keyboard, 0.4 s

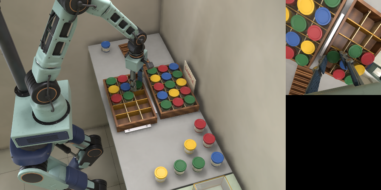R -28 1065 1010, 0 100 1, -48 1 -88, 50. Base. Camera 1130, 0 75 66, 100 0 0

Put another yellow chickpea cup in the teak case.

> d1 r7 s1 z12
